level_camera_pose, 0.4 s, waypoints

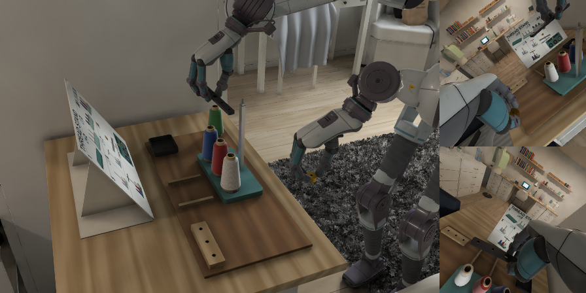R -24 515 1059, -4 100 -2, -92 -5 -38, 13, tips 21 40 152, 33 72 155, 9 74 154. L 212 605 824, 0 100 0, 97 0 23, 17, tips 22 -39 153, 33 -76 154, 9 -76 154. Camera 807, 0 54 84, 100 0 0
R494629515496600498408495462013t500500500i500500500m500500500 L553651456500600500597500523017t500500500i500500500m500500500

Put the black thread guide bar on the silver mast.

R511629525497600499408496461000t502514496i498491497m499495498 L553651456500600500597500523001t501490498i499505499m499505498
